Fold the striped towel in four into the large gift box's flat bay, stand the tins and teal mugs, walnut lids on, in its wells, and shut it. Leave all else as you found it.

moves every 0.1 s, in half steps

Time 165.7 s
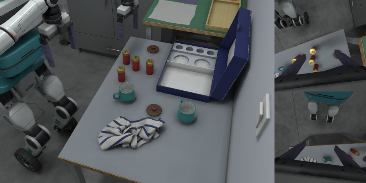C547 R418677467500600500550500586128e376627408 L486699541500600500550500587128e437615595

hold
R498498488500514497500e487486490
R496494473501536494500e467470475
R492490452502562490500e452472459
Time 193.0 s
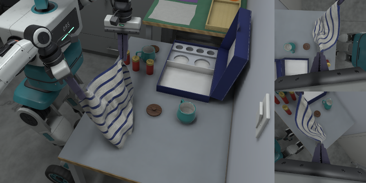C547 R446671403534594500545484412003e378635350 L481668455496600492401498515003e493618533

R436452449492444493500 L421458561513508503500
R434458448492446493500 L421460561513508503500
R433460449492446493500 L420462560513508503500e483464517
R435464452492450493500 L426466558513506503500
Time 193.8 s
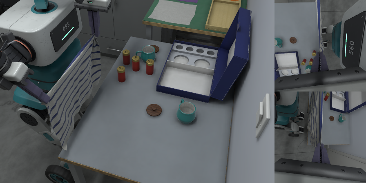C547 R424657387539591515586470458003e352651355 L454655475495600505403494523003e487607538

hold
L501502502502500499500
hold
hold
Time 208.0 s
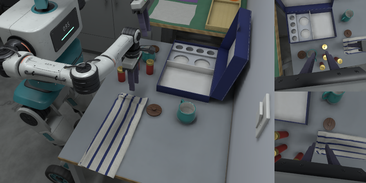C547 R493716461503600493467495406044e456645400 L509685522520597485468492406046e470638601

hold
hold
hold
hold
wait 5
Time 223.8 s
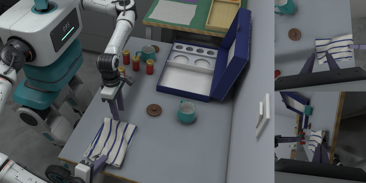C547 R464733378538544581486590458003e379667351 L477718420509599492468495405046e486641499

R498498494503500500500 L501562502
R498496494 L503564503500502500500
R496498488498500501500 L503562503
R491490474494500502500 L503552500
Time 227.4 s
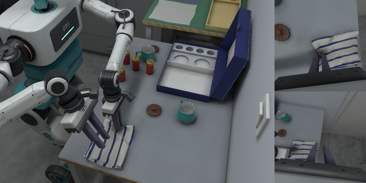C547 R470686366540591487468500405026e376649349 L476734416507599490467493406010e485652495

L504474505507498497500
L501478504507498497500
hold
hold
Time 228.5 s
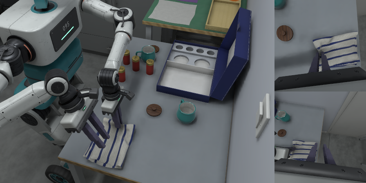C547 R470686366540591487468500405026e376649349 L476733417508599491468494406010e484650494

L500530497487500506500
L499528496485500504516
L499516496479500506500
L499502496476500509500
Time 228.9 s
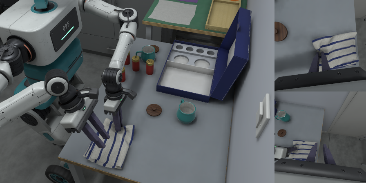C547 R470686366540591487468501405026e376649349 L476737416503597478468480407010e488654501

L498496494470500511500
L497494493466500512500e530516566
L499494496466500512500
L499494496466500512500
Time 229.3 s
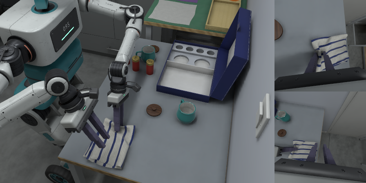C547 R470686366540591487468500405026e376650349 L476735415495589455471456415026e494657515

L499494496464500513500
L499494498468500511500
L500496500479500506500
hold
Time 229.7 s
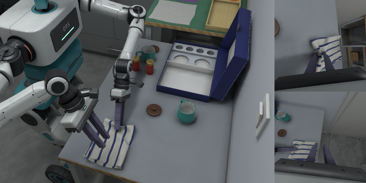C547 R470686366540591487468500405026e376650349 L475734415490578439475438425026e497664527

hold
L500500500500500500474
L500502500
hold
hold
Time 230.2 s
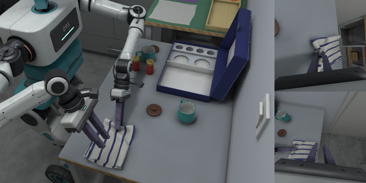C547 R470686366540591487468500405026e376650349 L475734414490578439475438426010e497665528

hold
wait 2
L503504503
L502506506
L502508506
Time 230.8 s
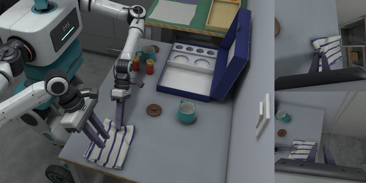C547 R470686366540591487468500405026e376650349 L476735415490578439475438426010e497665528

L501506504
hold
hold
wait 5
L500500500502500499524
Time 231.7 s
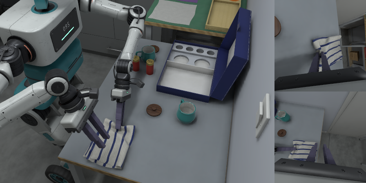C547 R470686366540591487468500405026e376650349 L476735415490578438475438426010e497665529

L500496497
L499492496
L500490497504500499500
L506490513512500496500
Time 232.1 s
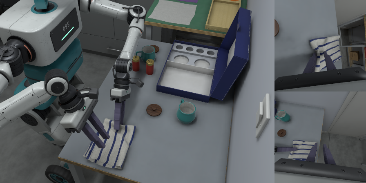C547 R470686366540591487468500405026e376650349 L475734415490579439474439425033e497664527

L506476521518500493500
L505466522529500492500
L504466520541500487514e491424435
Re499498498 L500470516549500484500
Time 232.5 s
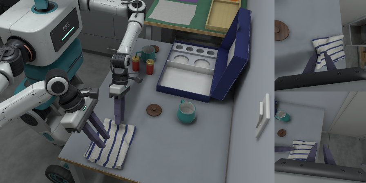C547 R470686366540591487468500405026e376650349 L477728419496590457471458414034e496652520

L496476511550498482500
L493478508546500483500
L495482507537500488500
L500490503521500494500
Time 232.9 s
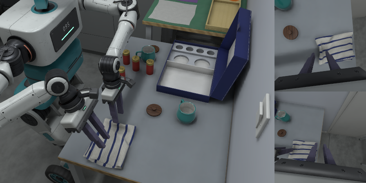C547 R470686366540591487468500405026e376649349 L476723421507599489468492406048e488642500

L501498502
hold
L500500500499500498500
hold
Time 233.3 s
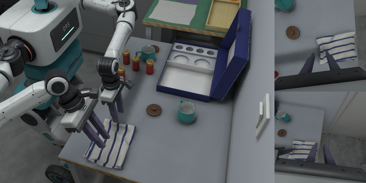C547 R470686366540591487468500405026e376649349 L476722421508599492468495405048e487642499

hold
hold
L499516493500498500500
L499532486
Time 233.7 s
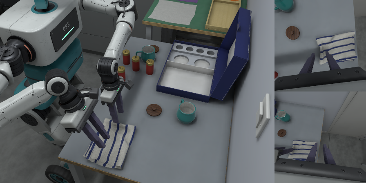C547 R470686366540591487468500405026e376649349 L476724421509599492468495405048e486642498

L498542481500498500500
L499546480498496501500
L499544486
L499536493
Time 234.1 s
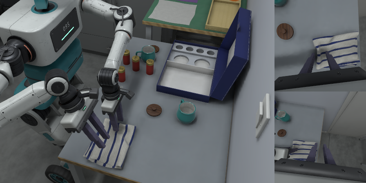C547 R470686366540591487468500405026e376649349 L476733417508599492471495405048e484648494

L499530498
L500524500500500500489
L502514499
L500506497500500500480
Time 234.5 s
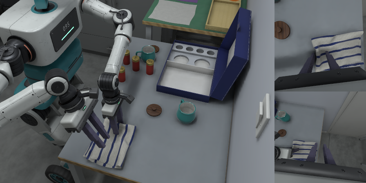C547 R470686366540591487468500405026e376649349 L475738417508599492471495405048e483651493

hold
L501506494497500500470
L499506493
L500508500500500500490
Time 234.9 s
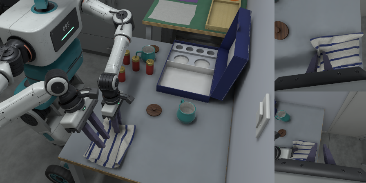C547 R470686366540591487468500405026e376649349 L475737416508599491471493405020e483651493

R502500499 L499508498497500500490
L498508494496500501492
L498508491496500501493
L498508491496500501494
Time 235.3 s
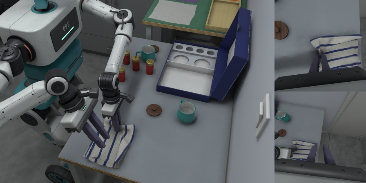C547 R470686366540591487468500405026e376649349 L475737415507599489471491405008e484651494

L499510493496500501500
L501510494
L501508494497500500500
hold
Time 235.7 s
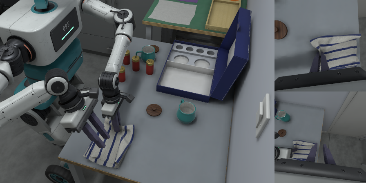C547 R470686366540591487468500405026e376649349 L475737415506599487471489405006e484651495

L502508496497500500490
hold
hold
L503510497502500499500
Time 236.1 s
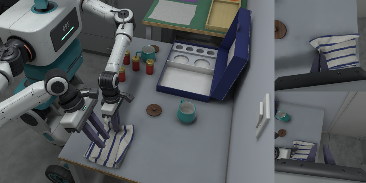C547 R470686366540591487468500405026e376649349 L474737414506599486471488405004e484651495

hold
hold
hold
hold
L506498501503500497500
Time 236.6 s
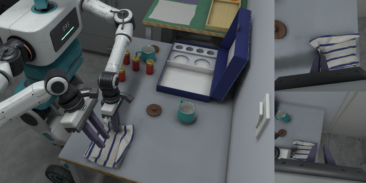C547 R470686366540591487468500405026e376649349 L474737414506599487470489405004e484651495

L507488505505502496500
L505478506507502497500
L505470509509502495500
L502472509507502497500
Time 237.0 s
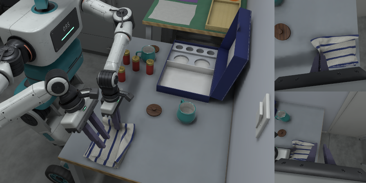C547 R470686366540591487468500405026e376649349 L475733416509599491469495405003e483648493

L501476507506502498500
L501486504504500499500
hold
hold
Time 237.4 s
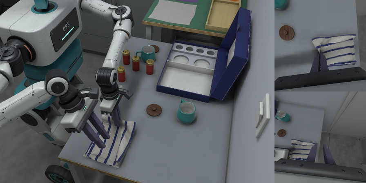C547 R470686366540591487468500405026e376649349 L475730417510599494469498405003e483646493

hold
L501480507
L503458513502502499500
L506438521
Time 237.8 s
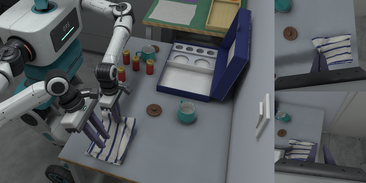C547 R470686366540591487468500405026e376649349 L476724418510599495468498405003e484643494

L507428528503504500500
L514414533500508497500
L518404535499512496500
L522400536499514493500
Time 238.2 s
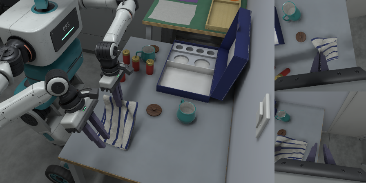C547 R470686366540591487468501405026e376649349 L479704426513599493462498408003e487633502

L522398536498514491500
L525398537498516491500
L523398538498516491500
L523402535498516491500
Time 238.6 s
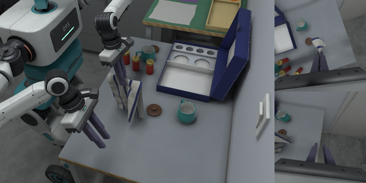C547 R470686366540591487468501405026e376649349 L484681434519598489451499413003e489621513

L521408532498514491500
L516428526498510494500
L511450517499508496500
L506476508
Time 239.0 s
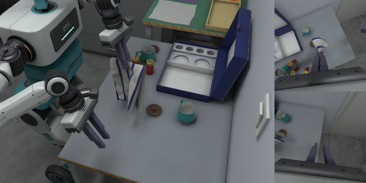C547 R470686366540591487468500405026e376649349 L487667439522597486444500417003e488614521

hold
hold
hold
hold
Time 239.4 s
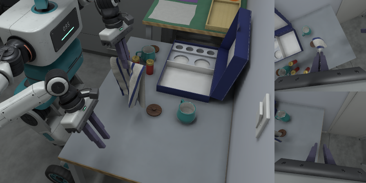C547 R470686366540591487468500405026e376649349 L487667439522597486444500417003e488614521

hold
hold
hold
hold
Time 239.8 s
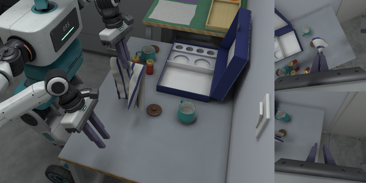C547 R470686366540591487468500405026e376649349 L487667439522597486444500417003e488614521

hold
hold
hold
hold
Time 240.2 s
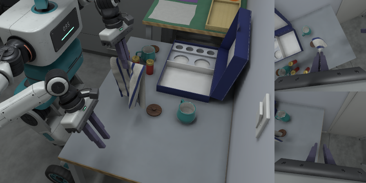C547 R470686366540591487468500405026e376649349 L487667439522597486444500417003e488614521

hold
hold
hold
hold
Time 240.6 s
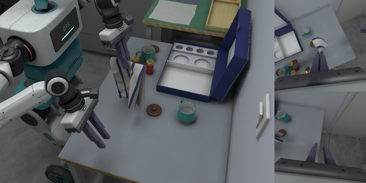C547 R470686366540591487468500405026e376649349 L487667439522597486444500417003e488614521

hold
hold
hold
hold
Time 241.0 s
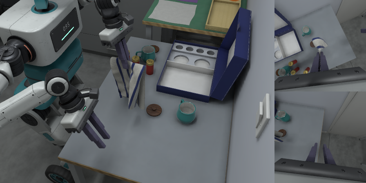C547 R470686366540591487468500405026e376649349 L487667439522597486444500417003e488614521

hold
hold
hold
hold
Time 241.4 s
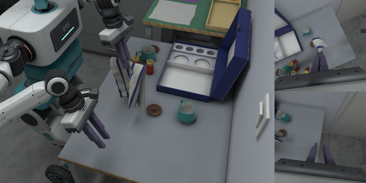C547 R470686366540591487468500405026e376649349 L487667439522597486444500417003e488614521

hold
hold
hold
hold
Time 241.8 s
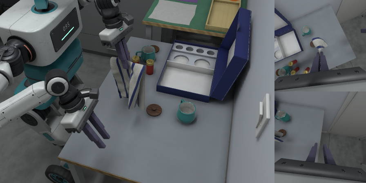C547 R470686366540591487468500405026e376649349 L487667439522597486444500417003e488614521

hold
hold
hold
hold
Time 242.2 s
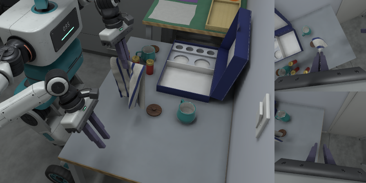C547 R470686366540591487468500405026e376649349 L487667439522597486444500417003e488614521

hold
L519496513502510496500
L541494528505520491500
L566490547507532487500
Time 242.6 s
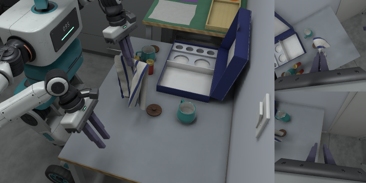C547 R470686366540591487468500405026e376649349 L493666443525596486436505423003e489614524

L582488557512542483500
L591486565512548480500
L595486567514550479500
L597486566514548479500
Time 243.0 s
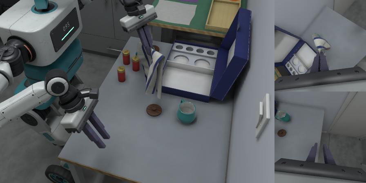C547 R470686366540591487468501405026e376649349 L514663457533593484415522451003e493617539

L597486563512548480500
L598490560511546478500
L598496557511544478500
L598504551512540480500
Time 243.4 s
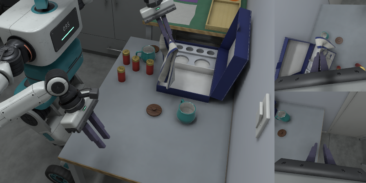C547 R470686366540591487468501405026e376649349 L535662470541589479409538484003e493622554

L599508546512536480500
L598514541510532481500
L598520539509528482500
L600524535509526482500
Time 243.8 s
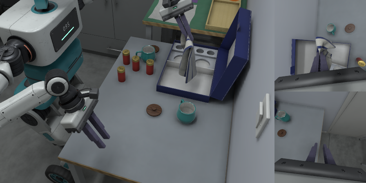C547 R470686366540591487468500405026e376649349 L557666479547585475414550508003e494628561

L599526530508524481500
L592530521505520481500
L586536510502514483500e506524495
L576542498499508483500e508524488
